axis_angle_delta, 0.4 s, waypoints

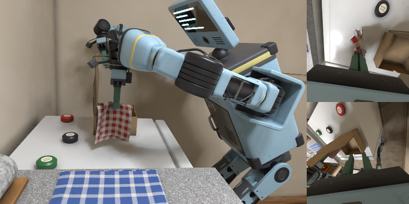R 610 -256 1101, -15 50 -85, -23 -86 -46, 25. L 559 166 1012, 1 7 -100, 0 -100 -7, 3. Base. Camera 576 923 1225, -18 -95 -25, -98 16 9

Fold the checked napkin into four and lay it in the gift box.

left position: 0.1 -4.3 -1.1; rotation: 0.99 0.12 -0.03 1.8; gripper: 0.4
